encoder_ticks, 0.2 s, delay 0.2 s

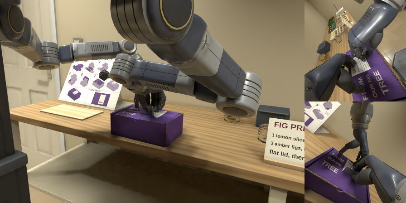R joints 22 57 -100 115 -1 -96 87, 445 -11 108, 34 1 -94, 94 1 34, 0, tips 16 44 124, 23 55 127, 7 55 126, -11 46 119, -27 50 109. L joints 26 71 -80 75 93 -71 -41, 502 26 100, -6 6 -100, -8 99 7, 71, tips 15 -3 124, 20 -90 125, 4 -87 123, -12 -91 122, -28 -92 108. Torso joints 633. Base. Camera -258 -387 329, 86 45 -23, 46 -89 2
2299,2693,910,3359,2031,952,3042,0,16,44,124,23,55,127,7,55,126,-11,46,119,-27,50,109,2348,2861,1136,2896,3109,1244,1577,71,15,-3,124,20,-90,125,4,-87,123,-12,-91,122,-28,-92,108,633,0,0,2048

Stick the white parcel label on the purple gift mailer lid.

2298,2693,912,3360,2034,952,3041,2,16,40,124,22,57,126,8,58,125,-11,49,119,-27,54,109,2338,2861,1125,2880,3102,1237,1578,74,15,-3,124,22,-91,125,3,-94,126,-12,-91,122,-28,-92,108,632,0,0,2048
